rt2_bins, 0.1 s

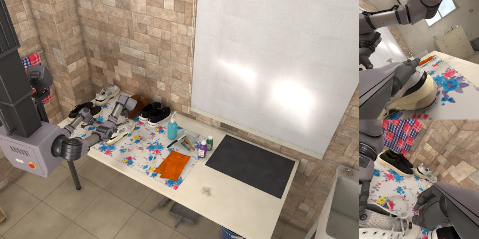R 726 -139 886, 5 6 -100, 61 79 7, 3, tips 15 33 125, 22 60 126, 5 44 74, -11 40 66, -27 38 60. L 550 -60 787, -12 -48 -87, -3 88 -48, 33, tips 57 -103 74, 31 -149 89, 5 -153 102, -20 -145 97, -44 -122 85. Base. Camera -801 -1124 2333, 73 25 -64, 35 -94 2

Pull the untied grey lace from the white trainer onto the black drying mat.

0 128 128 128 128 128 128 246 128 128 128 128 128 128 128 128 128 128 128 128 128 128 128 128 128 128 128 128 128 177 128 128 128 128 128 128 128 128 128 128 128 128 128 128 128 128 128 128
